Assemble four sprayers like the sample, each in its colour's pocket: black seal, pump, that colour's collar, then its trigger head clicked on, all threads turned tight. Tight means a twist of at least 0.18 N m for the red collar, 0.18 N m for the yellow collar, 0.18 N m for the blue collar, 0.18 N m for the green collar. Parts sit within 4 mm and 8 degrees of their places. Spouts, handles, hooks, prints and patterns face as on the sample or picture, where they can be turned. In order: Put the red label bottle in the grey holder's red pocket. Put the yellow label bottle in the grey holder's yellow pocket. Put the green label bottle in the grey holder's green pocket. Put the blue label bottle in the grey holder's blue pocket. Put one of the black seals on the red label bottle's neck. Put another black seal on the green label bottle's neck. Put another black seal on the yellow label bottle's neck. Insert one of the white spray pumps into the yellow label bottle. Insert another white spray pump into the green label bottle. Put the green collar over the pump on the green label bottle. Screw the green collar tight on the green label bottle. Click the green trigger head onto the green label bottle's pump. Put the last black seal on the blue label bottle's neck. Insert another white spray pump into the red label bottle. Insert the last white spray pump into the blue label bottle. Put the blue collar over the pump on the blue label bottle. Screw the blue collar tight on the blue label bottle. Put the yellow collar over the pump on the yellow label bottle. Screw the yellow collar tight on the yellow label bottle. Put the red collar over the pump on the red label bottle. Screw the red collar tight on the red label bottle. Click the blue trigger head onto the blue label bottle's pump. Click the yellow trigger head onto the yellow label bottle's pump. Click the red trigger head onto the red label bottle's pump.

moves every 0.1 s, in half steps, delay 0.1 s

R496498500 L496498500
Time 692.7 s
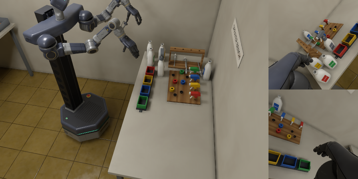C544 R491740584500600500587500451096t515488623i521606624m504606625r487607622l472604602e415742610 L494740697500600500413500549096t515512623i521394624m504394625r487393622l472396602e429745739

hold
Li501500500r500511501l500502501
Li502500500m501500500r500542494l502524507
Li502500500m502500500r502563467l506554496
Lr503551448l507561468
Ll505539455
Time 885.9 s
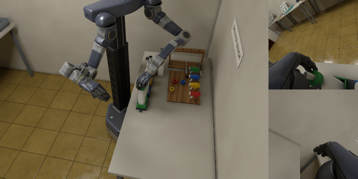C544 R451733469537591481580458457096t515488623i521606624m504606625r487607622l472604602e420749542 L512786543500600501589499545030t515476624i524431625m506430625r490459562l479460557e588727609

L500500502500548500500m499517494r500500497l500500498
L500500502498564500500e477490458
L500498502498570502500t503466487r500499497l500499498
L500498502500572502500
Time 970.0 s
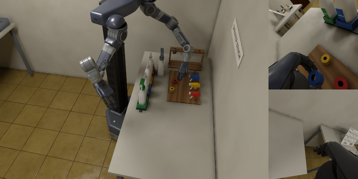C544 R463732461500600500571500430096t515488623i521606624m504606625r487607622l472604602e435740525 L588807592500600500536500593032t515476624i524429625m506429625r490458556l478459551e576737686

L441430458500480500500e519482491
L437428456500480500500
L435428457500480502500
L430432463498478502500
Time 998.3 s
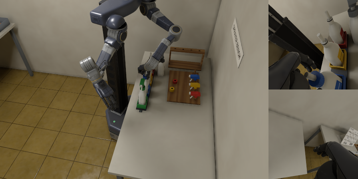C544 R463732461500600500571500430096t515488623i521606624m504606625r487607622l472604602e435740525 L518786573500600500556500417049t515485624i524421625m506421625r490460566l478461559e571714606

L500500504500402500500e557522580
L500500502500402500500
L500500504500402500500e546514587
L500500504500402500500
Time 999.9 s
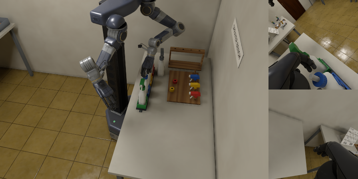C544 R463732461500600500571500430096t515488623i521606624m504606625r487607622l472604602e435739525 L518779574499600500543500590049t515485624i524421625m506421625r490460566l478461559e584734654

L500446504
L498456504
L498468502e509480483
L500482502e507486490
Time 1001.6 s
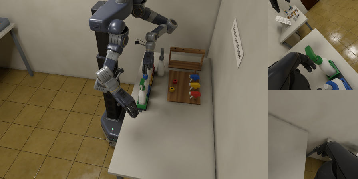C544 R493732445500600500587500450096t515488623i521606624m504606625r487607622l472604602e449739502 L519767568500600500520500598049t515485624i524421625m506421625r490460566l478461559e569729657

B497458576
B496457578
B496457578
B496457577
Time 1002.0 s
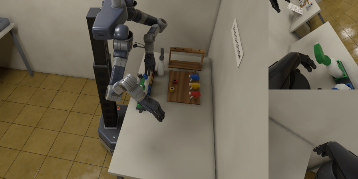C544 R521733437500600500595500469096t515488623i521606624m504606625r487607622l472604602e468739483 L521767563500600500499500600049t515485624i524421625m506421625r490460566l478461559e550729661

B497458575
B497460572
B497463567
B497466561
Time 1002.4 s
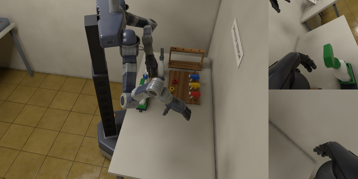C544 R557732436500600500600500494096t515488623i521606624m504606625r487607622l472604602e491739468 L524767557500600500473500596049t515485624i524421625m506421625r490460566l478461559e529729660

B497470554
B497475546
B497480537
B498484528
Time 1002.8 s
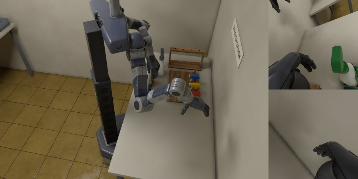C544 R579733440500600500599500510096t515488623i521606624m504606625r487607622l472604602e510739460 L527767554500600500459500591049t515485624i524421625m506421625r490460566l478461559e515729657

B498490518
B499496508
hold
hold
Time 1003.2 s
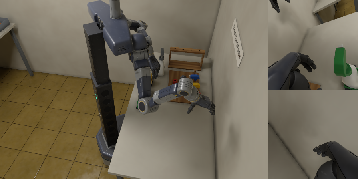C544 R585733442500600500599500515096t515488623i521606624m504606625r487607622l472604602e517739459 L528767554500600500454500589049t515485624i524421625m506421625r490460566l478461559e510729655

L506506504
L518516505500498500500
L524526508500496500500
L527532510500496500500
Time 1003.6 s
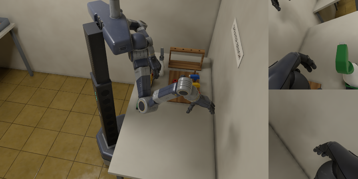C544 R585732442500600500599500515096t515488623i521606624m504606625r487607622l472604602e517739459 L531769555500600500453500589049t515485624i524421625m506421625r490460566l478461559e509729655

L535542512500494500500
L541550517500492498500
L547558519500492498500
L555562522500490500500e492508499
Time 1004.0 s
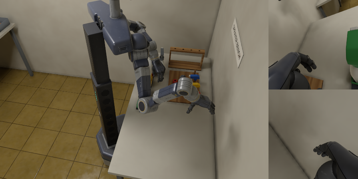C544 R585732442500600500599500515096t515488623i521606624m504606625r487607622l472604602e517739459 L540780558500600500449500586049t515485624i524421625m506421625r490460566l478461559e506732656

L560566530500488500500e492508501
L560566536500488498500e490510501
L559564540498486498500e490510499
L561560544500486498500
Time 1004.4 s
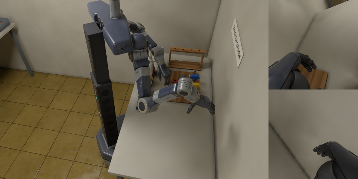C544 R585732442500600500599500515096t515488623i521606624m504606625r487607622l472604602e517740459 L553794565500600500442500581049t515485624i524421625m506421625r490460566l478461559e504734656

L559558546500486500500
L555556542500484500500
L548550535500486498500
L540542531500488498500
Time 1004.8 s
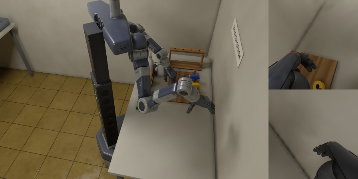C544 R585732442500600500599500515096t515488623i521606624m504606625r487607622l472604602e517739459 L566808574499600500433499574049t515485624i524421625m506421625r490460566l478461559e504736654

L530532524500492498500
L519524517500494498500
L509512511
hold
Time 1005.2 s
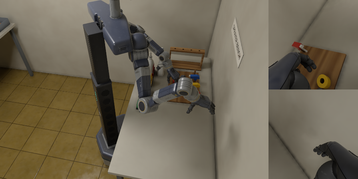C544 R585732442500600500599500515096t515488623i521606624m504606625r487607622l472604602e517739459 L572814579500600500429500570049t515485624i524421625m506421625r490460566l478461559e504738652

hold
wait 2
L498518500
L498536500e509504487
L498542500e509506483
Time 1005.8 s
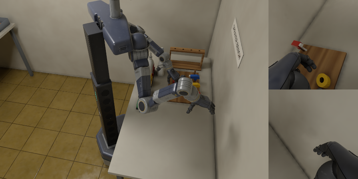C544 R585732442500600500599500515096t515488623i521606624m504606625r487607622l472604602e517739459 L573818579500600500429500570049t515485624i524421625m506421625r490460566l478461559e504738651

L500542500
L498536500
L498526502500500500500
L496512502
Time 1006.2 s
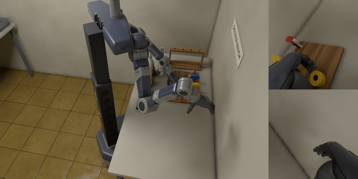C544 R585732442500600500599500515096t515488623i521606624m504606625r487607622l472604602e517739459 L573826579500600500429500570049t515485624i524421625m506421625r490460566l478461559e505740647

L496502500
hold
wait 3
L498500502t500492500i500508500m501508500
Lt500488500i500512500m501511500
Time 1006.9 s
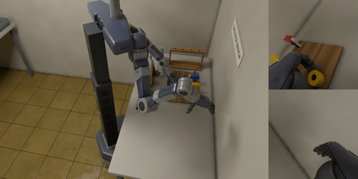C544 R585732442500600500599500515096t515488623i521606624m504606625r487607622l472604602e517739459 L573827579500600500429500570049t515485624i524422625m506421625r490460566l478461559e506741646

Lt500492500i500507500m500508500
Lt500496500i500501500m500501500
Lt501492498i499501499m500501499r500500497l501499498
Lt501489498i499504499m500503499
Lt501491498r500500497l501499497
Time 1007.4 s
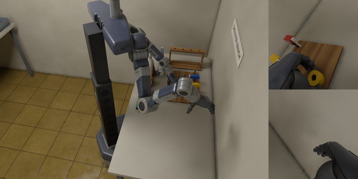C544 R585732442500600500599500515096t515488623i521606624m504606625r487607622l472604602e517739459 L573827579500600500429500570034t515477624i524429625m507428625r490460565l478461559e506741646

Lt500491499i500507499m499506499r500500497
Lt500491498l500500498
Lt500490498r500500497l500500498
Ll500500498
L498492500r500499497l500499498
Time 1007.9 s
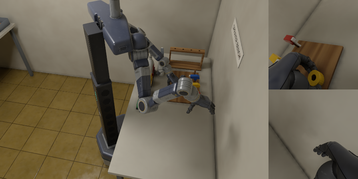C544 R585732442500600500599500515096t515488623i521606624m504606625r487607622l472604602e517739459 L573827579500600500429500570032t515477624i524430625m506429625r490460561l479460555e506741646

L498484500
L498474502500496500500t501489498m500505498r500499498l500499498
L496466502500492500500
L492458501500486500500r500499498l500499498
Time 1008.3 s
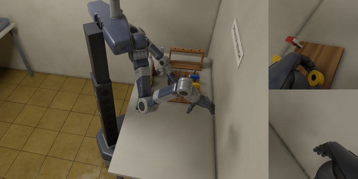C544 R585732442500600500599500515096t515488623i521606624m504606625r487607622l472604602e517739459 L573824579500600500428500569032t515477624i524430625m506429625r490459558l478459553e505740648

L488452503500482500500
L482444505500478500500e471510516
L476436506500476500500r499499499
L467430508500472500500
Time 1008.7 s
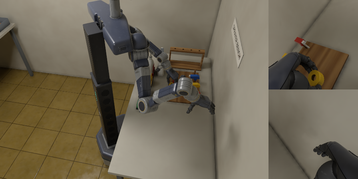C544 R585732442500600500599500515096t515488623i521606624m504606625r487607622l472604602e517739459 L571814579500600500419500559032t515477624i524430625m506429625r490458556l478458551e499742651

L457424511500468500500
L445422514500466500500
L435420518500466502500e450520503
L427422519500464502500e454516501
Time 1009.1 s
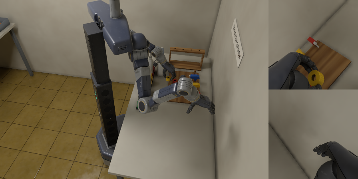C544 R585732442500600500599500515096t515488623i521606624m504606625r487607622l472604602e517739459 L562797582501600500408501538032t515477624i524430625m506429625r490457556l478458551e487748653

L422426521500464502500
L416432520502464502500
L414436520502466502500
L414438526502466502500
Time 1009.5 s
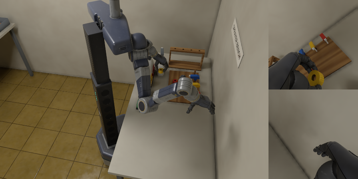C544 R585732442500600500599500515096t515488623i521606624m504606625r487607622l472604602e517739459 L546780586501600499401501511032t515477624i524430625m506429625r490457556l478458551e476752652

L415444534502468502500
L427460545502472502500
L448484559502476504500
L468500560500480504500
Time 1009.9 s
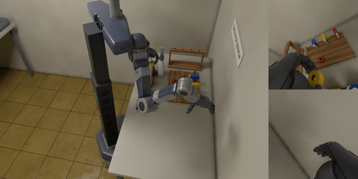C544 R585732442500600500599500515096t515488623i521606624m504606625r487607622l472604602e517739459 L529768593501600499401501486032t515477624i524430625m506429625r490457556l478458551e469752653

L479508549500486502500
L486508531502492502500
L491504513502496502500
hold
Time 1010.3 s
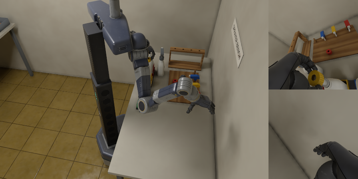C544 R585732442500600500599500515096t515488623i521606624m504606625r487607622l472604602e517739459 L524769604500600499403500474032t515477624i524430625m506429625r490457556l478458551e462746661

hold
hold
L498516500
L498530498
